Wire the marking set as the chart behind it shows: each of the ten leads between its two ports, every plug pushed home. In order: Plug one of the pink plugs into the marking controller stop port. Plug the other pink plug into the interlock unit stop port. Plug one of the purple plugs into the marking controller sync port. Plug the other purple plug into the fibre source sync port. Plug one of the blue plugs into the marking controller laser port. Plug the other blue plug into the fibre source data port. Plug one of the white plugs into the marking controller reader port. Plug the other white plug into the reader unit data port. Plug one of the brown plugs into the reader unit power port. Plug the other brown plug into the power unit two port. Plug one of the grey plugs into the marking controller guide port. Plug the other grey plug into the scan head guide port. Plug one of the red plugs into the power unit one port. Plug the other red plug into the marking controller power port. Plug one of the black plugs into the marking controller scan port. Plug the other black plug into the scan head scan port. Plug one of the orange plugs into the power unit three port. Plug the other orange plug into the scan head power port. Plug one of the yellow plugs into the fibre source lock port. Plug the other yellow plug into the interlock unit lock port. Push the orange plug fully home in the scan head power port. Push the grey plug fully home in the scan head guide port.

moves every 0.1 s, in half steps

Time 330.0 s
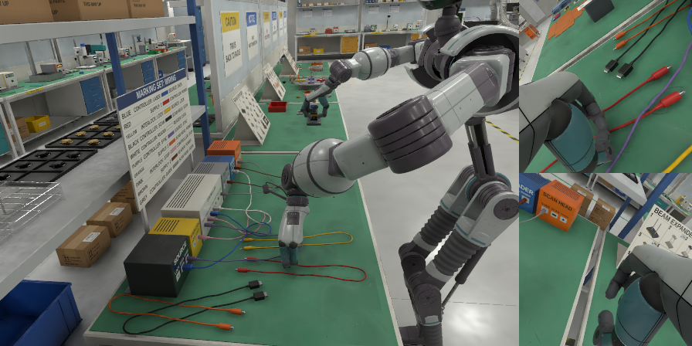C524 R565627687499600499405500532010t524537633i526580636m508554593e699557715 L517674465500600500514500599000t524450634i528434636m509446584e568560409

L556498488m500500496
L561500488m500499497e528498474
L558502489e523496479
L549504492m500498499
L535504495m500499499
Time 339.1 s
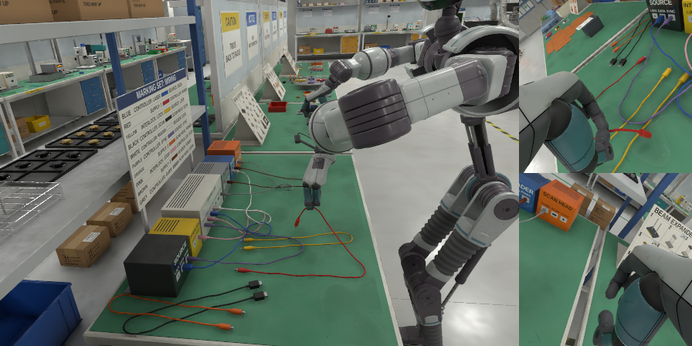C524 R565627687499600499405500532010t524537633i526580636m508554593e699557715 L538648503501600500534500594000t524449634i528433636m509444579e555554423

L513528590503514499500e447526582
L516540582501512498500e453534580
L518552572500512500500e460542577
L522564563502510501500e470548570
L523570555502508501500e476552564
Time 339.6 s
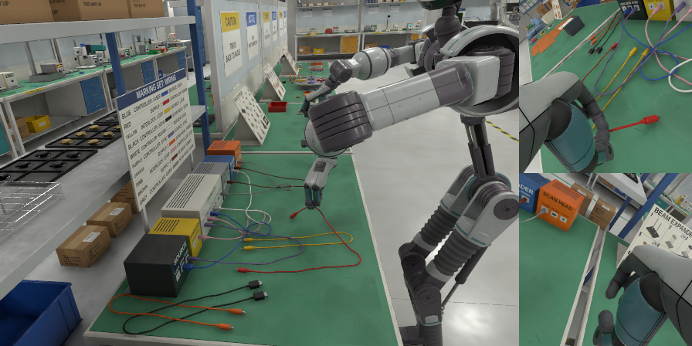C524 R565627687499600499405500532010t524537633i526580636m508554593e699557715 L543661522501600500543500590000t524449634i528433636m509444579e543563444

L521568549502508501500e481550559
L518560542500506500500e486544550
L515548532500506500500e492536540
L511532522e496522526
L507522514
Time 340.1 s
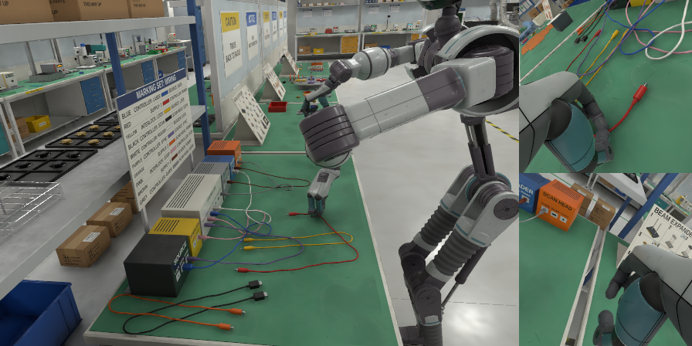C524 R565627687499600499405500532010t524537633i526580636m508554593e699557715 L547674531501600499547500588000t524449634i528433636m509444579e539573456

hold
L501502503
hold
hold
hold
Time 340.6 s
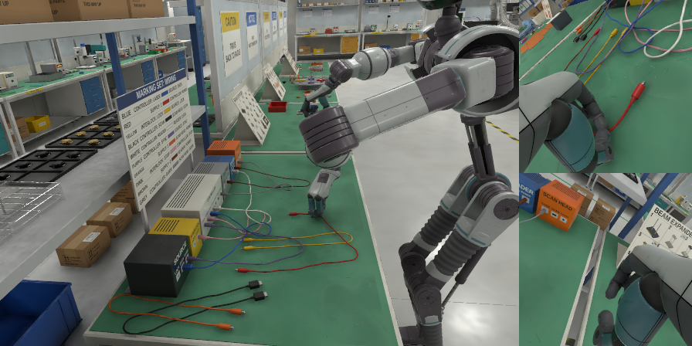C524 R565627687499600499405500532010t524537633i526580636m508554593e699557715 L547675532501600500547500588000t524449634i528433636m509444579e539574457

Lt504476483
Lt503484489i504516489m500501503
Lt501500496i501500496m500500507
Lt500513500i499488500m500503510
Lt500514500i498486500m500501508
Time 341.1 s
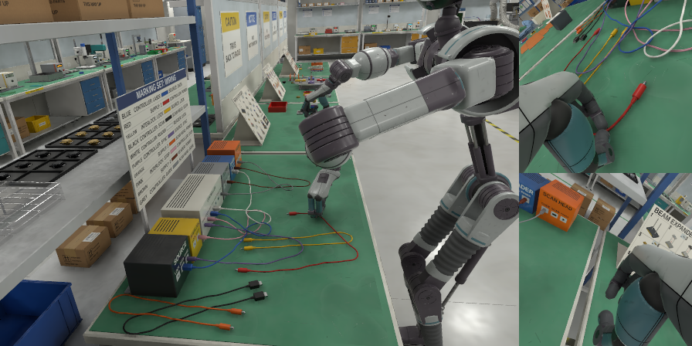C524 R565627687499600499405500532010t524537633i526580636m508554593e699557715 L547675532501600500547500588000t525455632i527428634m509446587e539574457

Lt500514502i498487502m500500507
Lt500505500i499495500m500499505
Lt500501500i500499500
Li500501500
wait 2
L500498500
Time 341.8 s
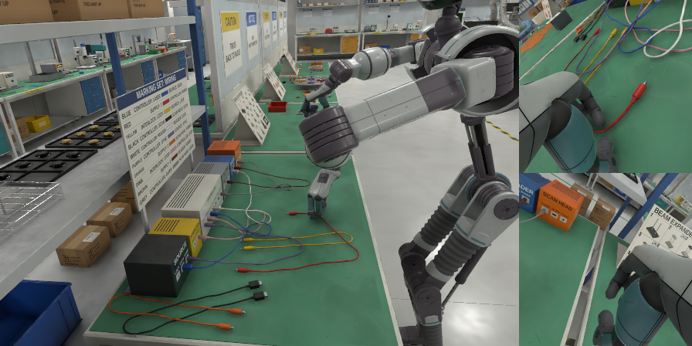C524 R565627687499600499405500532010t524537633i526580636m508554593e699557715 L547675532501600500547500588010t524464633i526420635m509446593e539574457

L500492500
L500484500
L501478498
L501474498
L500474500
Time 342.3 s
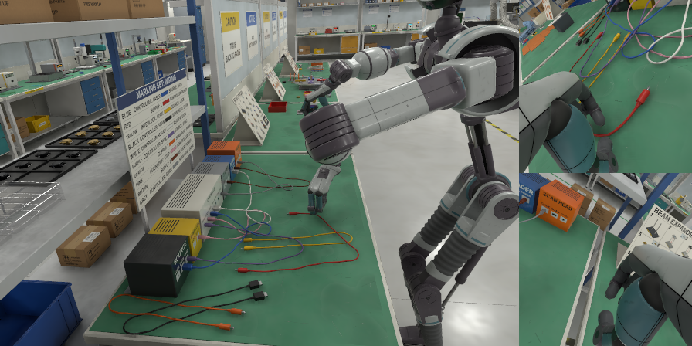C524 R565627687499600499405500532010t524537633i526580636m508554593e699557715 L547670532501600500547500588010t524464633i526420635m509446593e539572456

L500482500
hold
hold
hold
L483500504500496500500
L463502507500490500500e496494505
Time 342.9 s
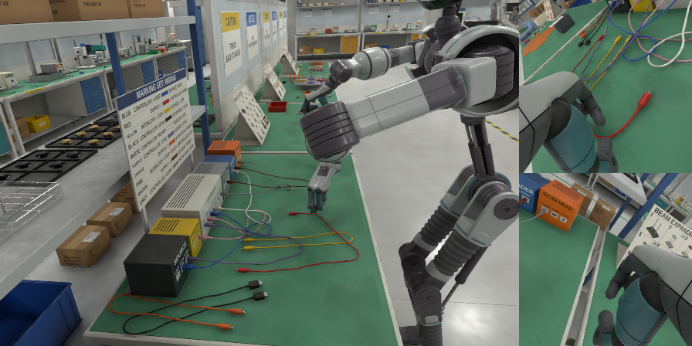C524 R565627687499600499405500532010t524537633i526580636m508554593e699557715 L546668532501600500546500589010t524464633i526420635m509446593e539571455

L439502512500482500500e494492510
L425502515502476501500e495496513
L435500512502478501500e496500511
L456500508500486500500e496500509
L480500503
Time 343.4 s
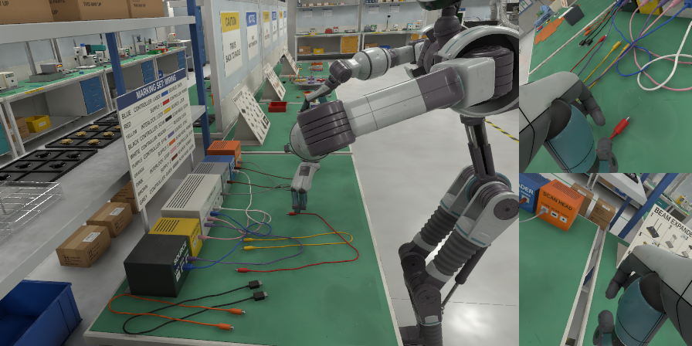C524 R565627687499600499405500532010t524537633i526580636m508554593e699558715 L531669535501600500531499595010t524464633i526420635m509446593e538571458

L493498501
hold
hold
L500510500
L500522500
